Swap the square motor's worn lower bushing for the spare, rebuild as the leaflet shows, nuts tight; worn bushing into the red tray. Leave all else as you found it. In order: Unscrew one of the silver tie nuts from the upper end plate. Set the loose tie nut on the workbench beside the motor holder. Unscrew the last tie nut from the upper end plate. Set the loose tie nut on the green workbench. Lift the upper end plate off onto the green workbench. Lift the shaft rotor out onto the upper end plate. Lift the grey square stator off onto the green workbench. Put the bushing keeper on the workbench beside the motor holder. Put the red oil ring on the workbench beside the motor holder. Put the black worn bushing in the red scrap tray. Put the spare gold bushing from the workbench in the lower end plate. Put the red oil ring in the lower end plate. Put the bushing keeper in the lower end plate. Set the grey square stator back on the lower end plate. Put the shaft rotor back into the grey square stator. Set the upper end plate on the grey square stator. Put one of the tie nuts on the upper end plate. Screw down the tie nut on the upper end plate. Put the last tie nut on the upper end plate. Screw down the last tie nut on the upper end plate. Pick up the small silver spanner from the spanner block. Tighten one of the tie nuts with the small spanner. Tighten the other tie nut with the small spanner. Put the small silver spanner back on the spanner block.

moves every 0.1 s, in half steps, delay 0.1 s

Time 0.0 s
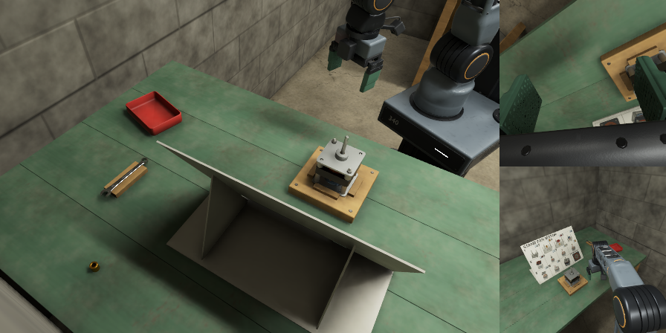C548 R565624428501600500557500418094e640555462

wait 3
R500502500e498490499
Re497484498
Re495480497
Re495480497
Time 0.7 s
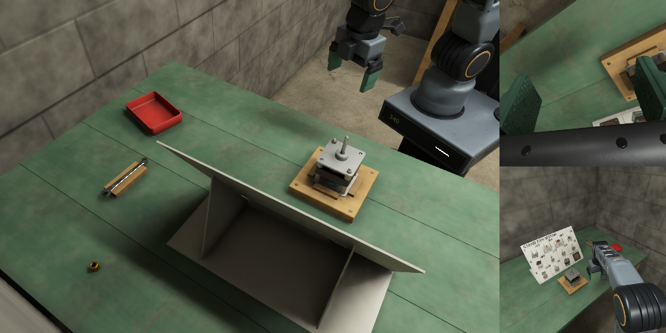C548 R565624428501600500557500418094e639553462

Re493476496
Re491472495
Re491468495
Re489466496
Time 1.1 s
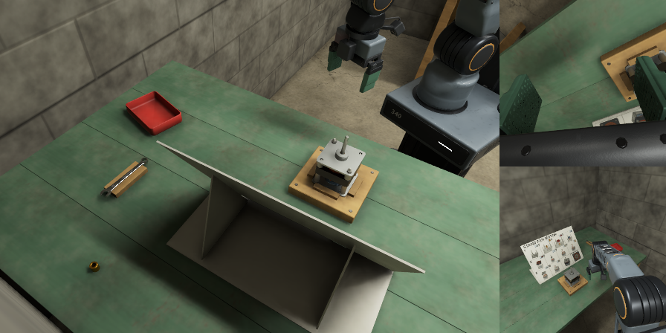C548 R565624427501600500557500418094e638548461

Re487464495
R500502500e485464494
Re485464494
Re483464493
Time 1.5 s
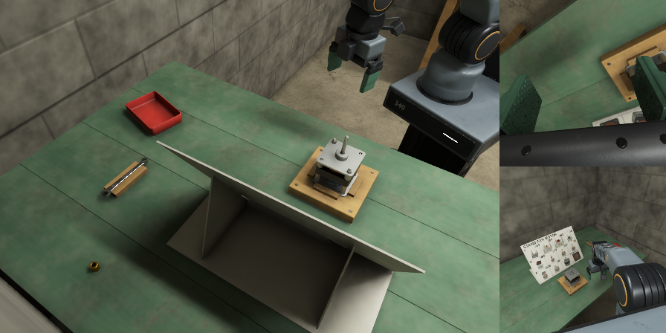C548 R565624428501600500557500418094e635540460

Re483464493
Re482464492
Re480464491
R498500499e480464491
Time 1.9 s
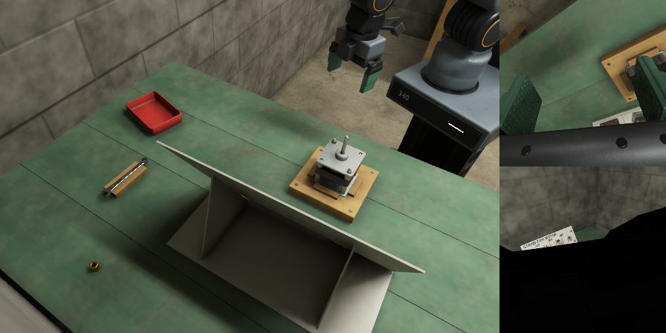C548 R565625428501600500557500418094e631532458

Re480466491
Re480468491
Re480468491
Re480468491
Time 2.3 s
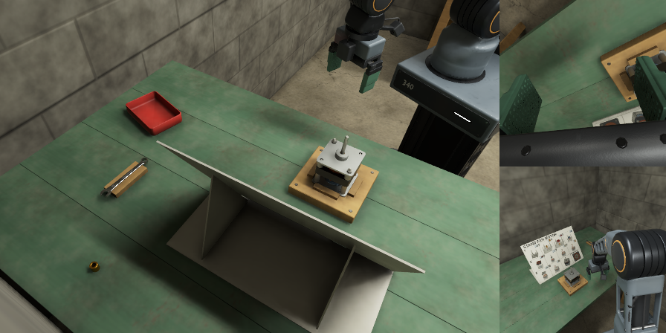C548 R565625427501600500557500418094e627524456

Re478468490
R500498500e482474492
Re485480494
Re487484495
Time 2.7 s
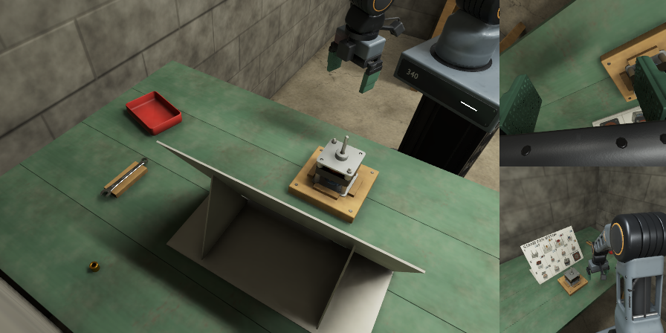C548 R565624427501600500557500418094e622518454

Re489486496
hold
R500498500e495492497
hold
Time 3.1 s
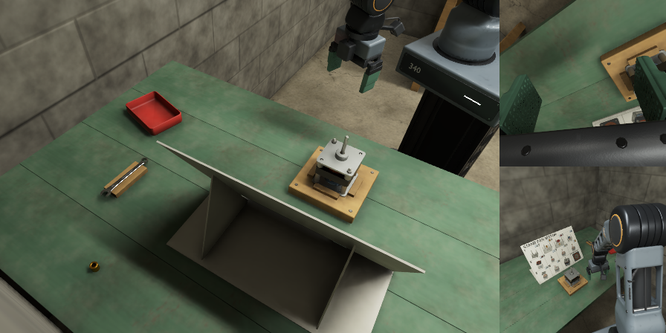C548 R565624427501600500557500418094e620515453

hold
hold
hold
R504496472500514500500
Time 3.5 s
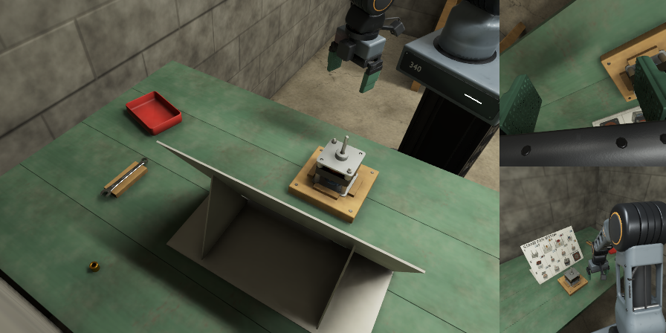C548 R565624427501600500557500418094e619514452

R511494440500530500500
R518492411500542500500
R520488396499550502500
R522488388498556499500
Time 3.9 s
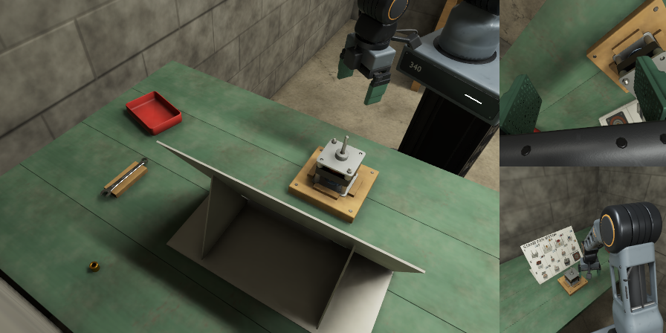C548 R568623413500600500535500406094e620515448

R521488387498556499500
R520490392500554500500
R520490401499550502500
R516492424497538501500
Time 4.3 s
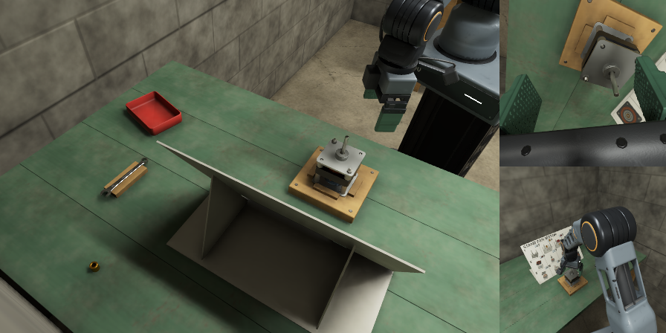C548 R573620389500600501494501400094e620519438

R510496450498526499500
R503498474
hold
hold
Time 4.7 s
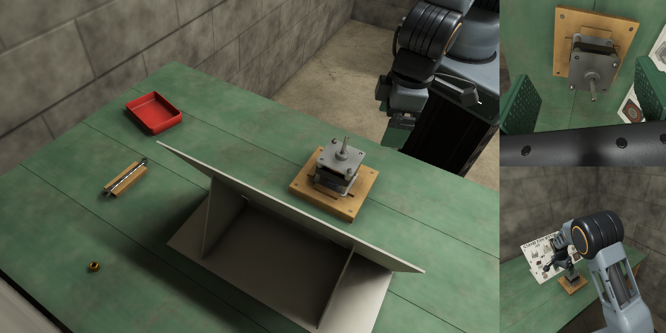C548 R575620379500600501478501402094e621522432

hold
hold
hold
B500500494
B500500484
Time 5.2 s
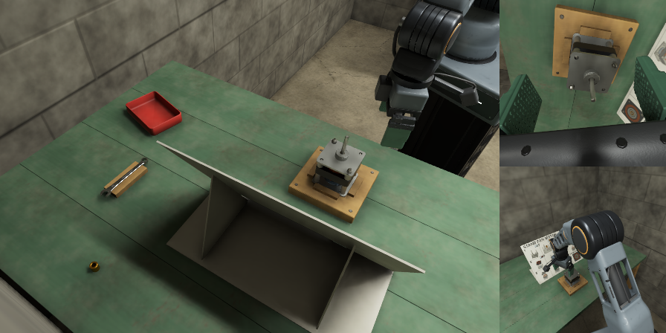C548 R575620380500600500478500402094e620522432

B500500471
R499500502500502500500 B500500459
B500500450
R499500502 B500500442
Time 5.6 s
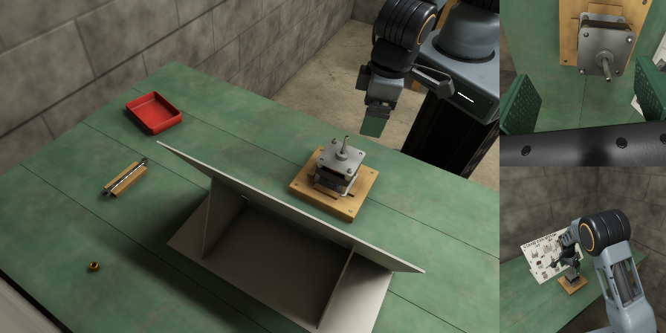C548 R566620389500600500468500405094e617522435

B500500435
B500500430
R499500502 B500500426
B500500423
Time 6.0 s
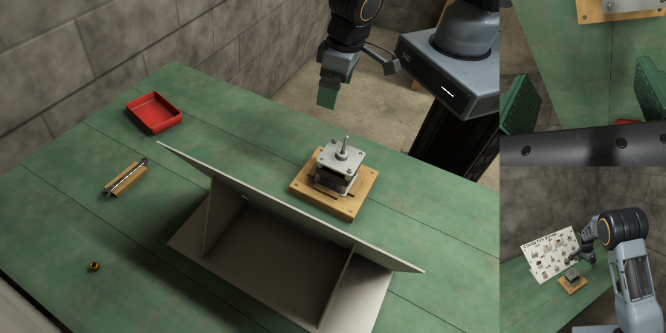C548 R550620410500600500449500414094e610522445

B500500422
B500500423
B500500428
B500500432
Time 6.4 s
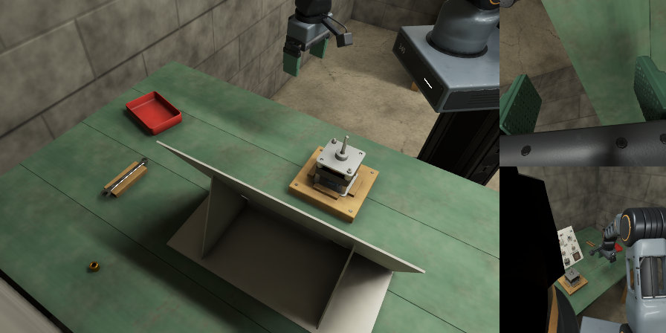C548 R538620439500600500431500428094e604522458

B500500439
B500500446
R500498498 B500500457
B500500467
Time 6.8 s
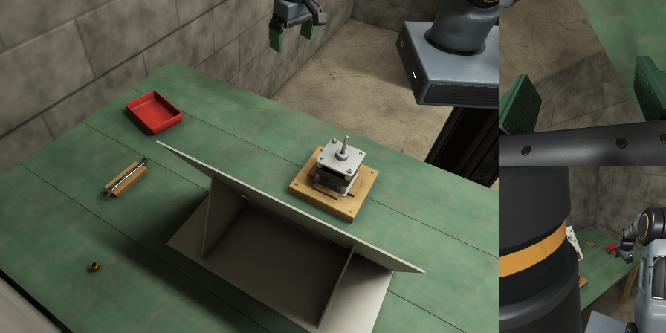C548 R533620462500600500419500442094e602522470

B500500478
B500500489
R500500498
hold
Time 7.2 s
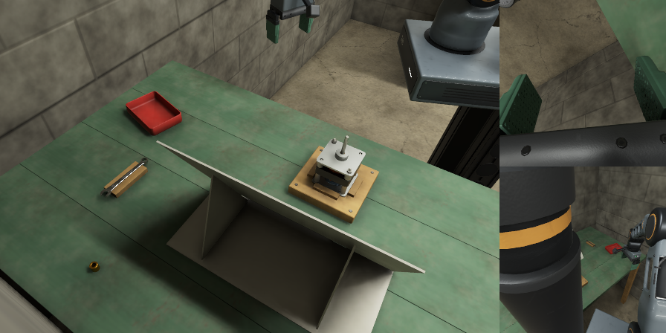C548 R532619469500600500416500446094e602522474

hold
hold
R523500484500492500500
R549498467500482500500
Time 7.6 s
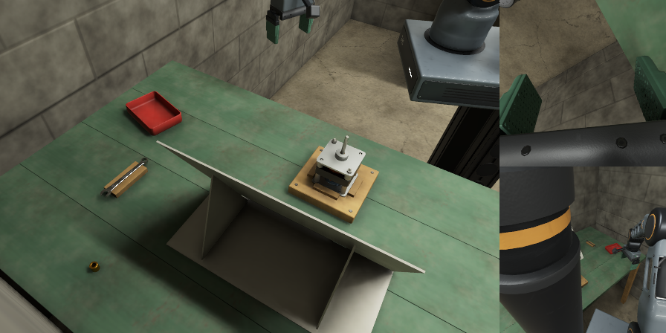C548 R533620468500600500416500446094e602522474

R574496450500474500500
R588498440500470500500
R593498435500468500500
R593498437500468500500
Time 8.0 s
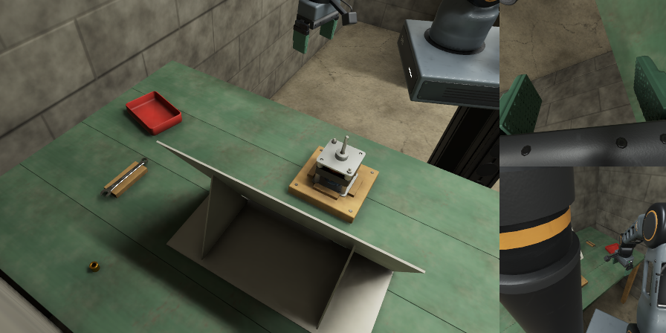C548 R550619457500600500429500430094e612516471

R590498440499468498500
R583498445499470498500
R563500457499478498500
R542500471498484499500
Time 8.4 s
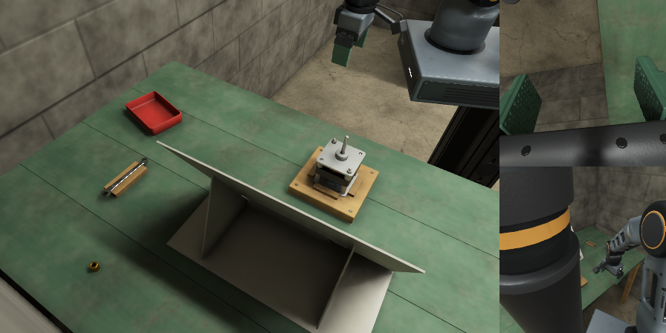C548 R569619444500600501447500415094e624511468

R521500484
R507500496500498500500
hold
hold
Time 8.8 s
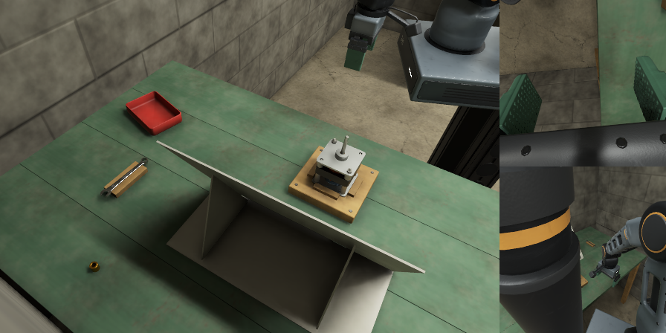C548 R573619441500600500451500413094e627510468

B501500499
B505500499
B513500498
R498500499 B523500497
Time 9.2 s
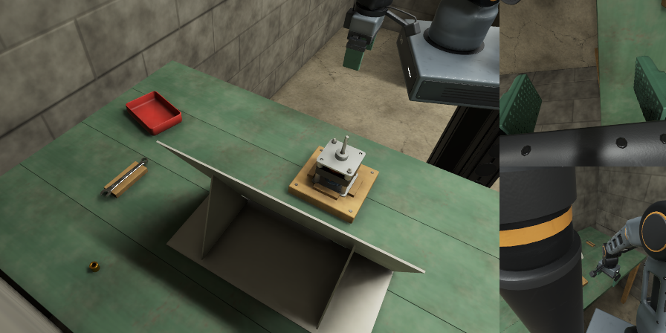C548 R571619442500600500451500413094e626510468

B533500496
B541500496
B548500495
B554500493
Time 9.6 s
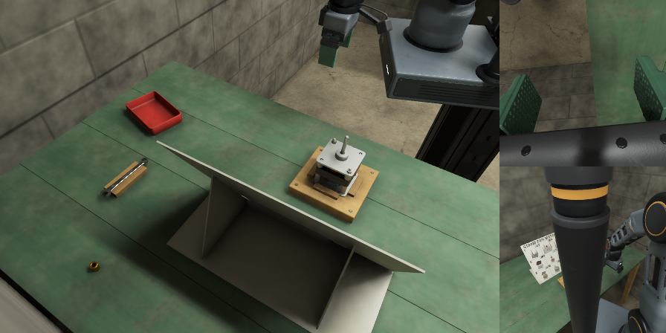C548 R555619445500600500450500413094e613510471

B560499492
B564499492
B567500494
B567500494
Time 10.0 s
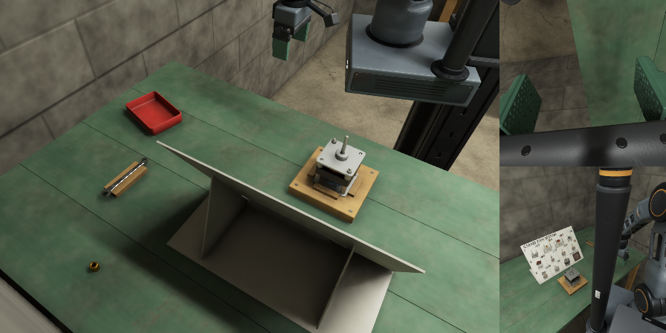C548 R528619452500600500448500415094e587510476

B567499492
B565499492
B562500495
B557500495
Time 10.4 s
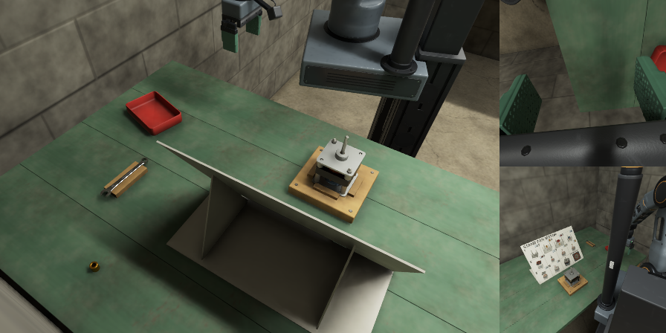C548 R498619460500600500446500416094e558510483

B552500493
B545500494
B537500496
B527500497
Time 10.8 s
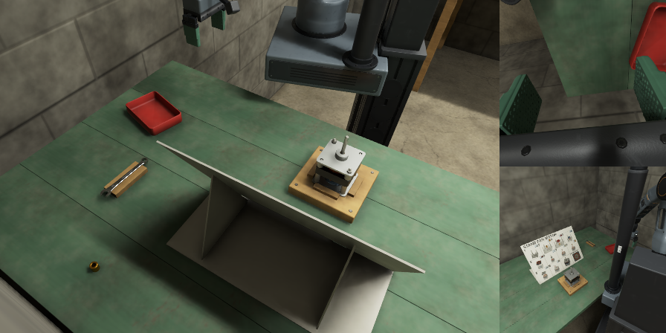C548 R477619466500600500445500417094e535510488

B518500498
B509500499
B504500505
B505500518
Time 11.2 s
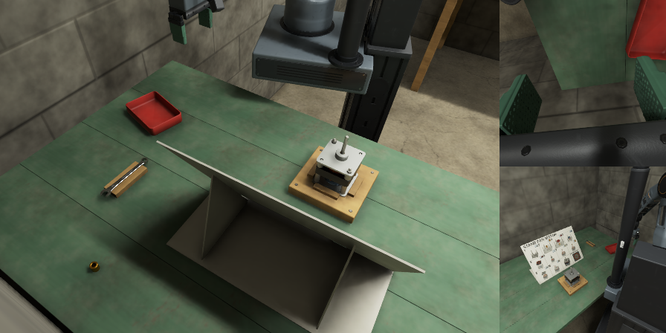C548 R470619469500600500444500417094e527510491

B510500535
B515501549
R499500498 B518501559
B520501566
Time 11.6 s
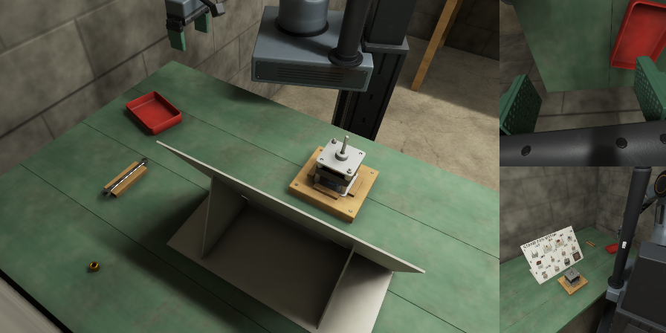C548 R469619459500600500454500411094e523510488

B521501569
B521501569
B520501564
B517501555
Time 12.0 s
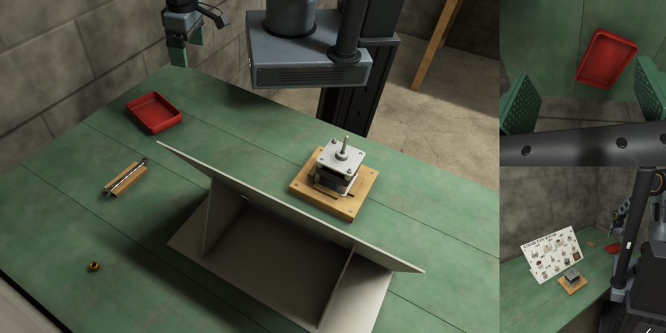C548 R470619441500600500474500404094e517510481

B514501543
B509500528
R500500502 B504500512
hold
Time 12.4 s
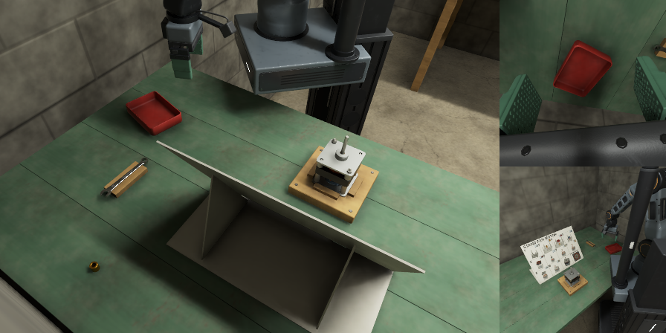C548 R471619432500600500485500401094e513510476

hold
R498500500
hold
hold
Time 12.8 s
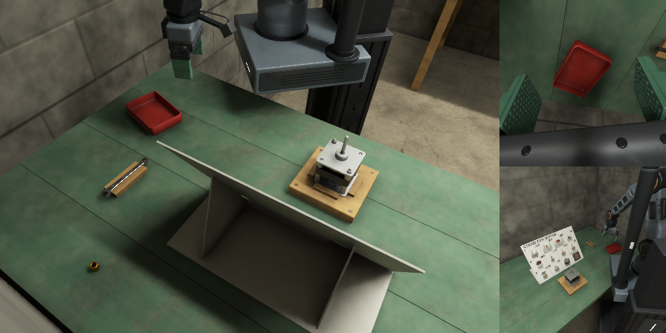C548 R471619432500600500485500401094e513510476

hold
B500500503
B501500510
B502500520
B502500529
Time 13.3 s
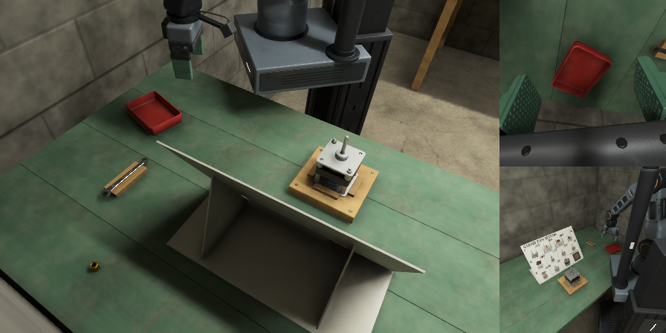C548 R472619431500600500486500401094e513510476

B502500537
B503500544
R500500498 B504500551
R500500498 B504500557
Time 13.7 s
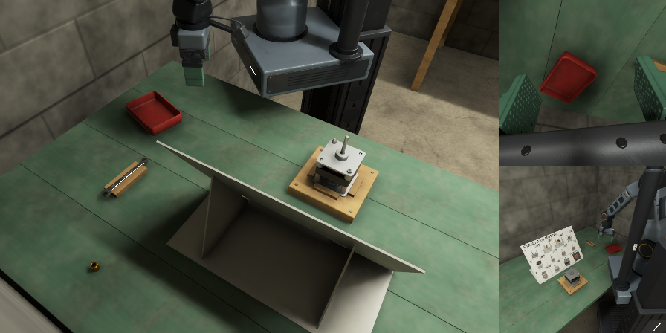C548 R478619423500600500497500400094e514510472

B504500563
B505500568
B505500573
R500500500 B506500577
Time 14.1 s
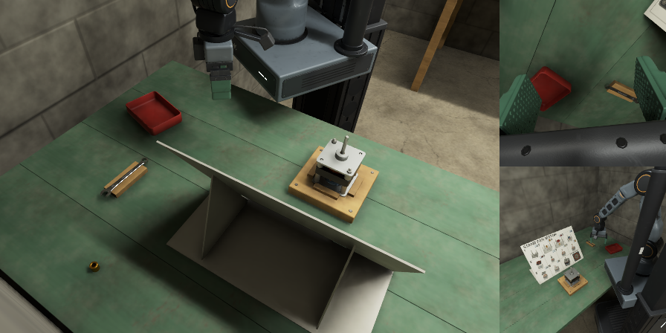C548 R491619412500600500516500401094e518510467

B506500580
B506500581
B501500491
B497500437
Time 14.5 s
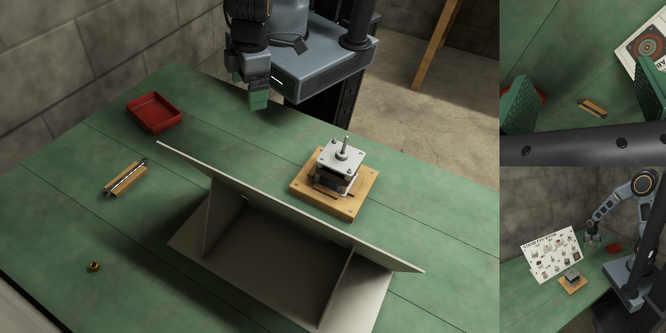C548 R509619403500600500536500407094e523510461

B492501423
hold
hold
hold
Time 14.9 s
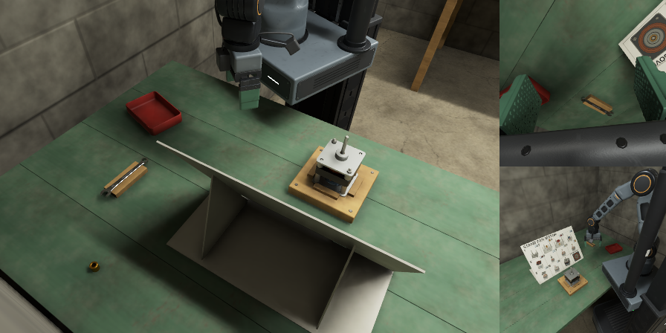C548 R502619406500600500528500404094e521510463

hold
hold
hold
hold
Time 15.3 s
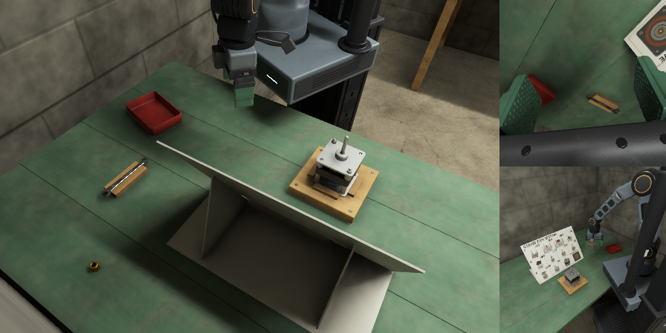C548 R499619407500600500525500403094e520510464

hold
hold
B500500500
hold
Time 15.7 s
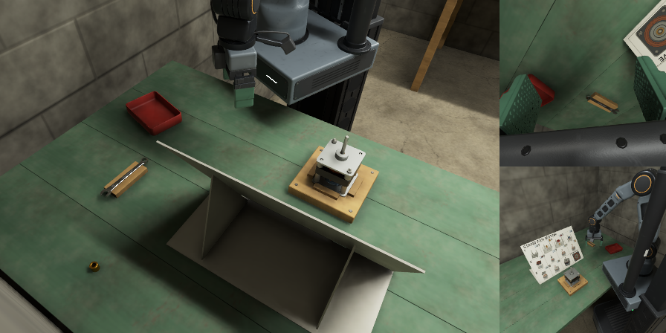C548 R499619407500600500525500403094e520510464

hold
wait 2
B499500501
B494500509
B485500526
